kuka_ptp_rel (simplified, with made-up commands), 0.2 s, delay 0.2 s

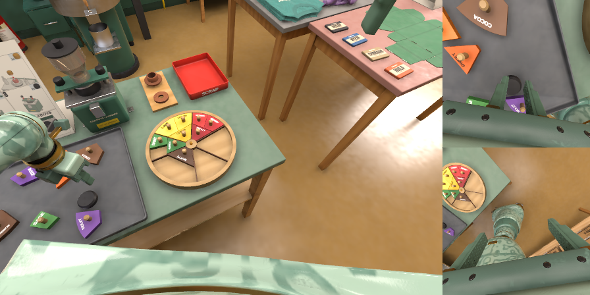R joints 134 46 -92 110 -103 132 -160, 362 -197 1285, 0 0 -100, 0 -100 0, 110. L joints -8 58 -1 121 93 -112 -126, 315 397 877, 1 -2 -100, -15 -99 1, 28. Torso joints 375. Base. Camera 122 5 1397, 53 4 -85, 8 -100 0

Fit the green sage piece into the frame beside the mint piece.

R: PTP_REL {A1 -0.08, A2 -0.01, A3 -0.01, A4 0.01, A5 -0.01, A6 -0.07, A7 0.05}
L: PTP_REL {A1 -10.16, A2 -5.59, A3 12.03, A4 0.21, A5 -0.16, A6 0.32, A7 -3.03}
